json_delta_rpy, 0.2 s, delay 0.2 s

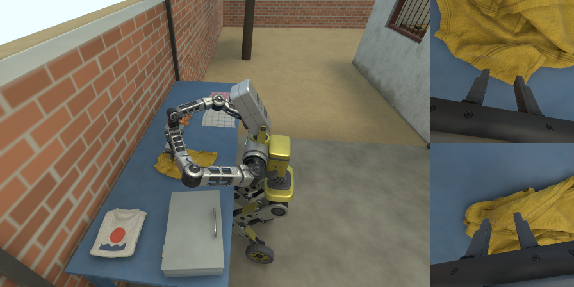R 560 -44 111, 3 0 -100, -99 -16 -3, 37. L 492 117 110, 9 -5 -100, -99 -12 -8, 40. Base. Camera 46 952 1013, 19 -74 -65, -97 -24 -1

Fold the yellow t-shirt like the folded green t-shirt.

{"right": {"position": {"x": -0.9, "y": 10.5, "z": -3.8}, "rotation": {"roll": 0.0, "pitch": 0.0, "yaw": -0.3}}, "left": {"position": {"x": -36.0, "y": -9.4, "z": 0.6}, "rotation": {"roll": 1.1, "pitch": 1.5, "yaw": 0.5}}}
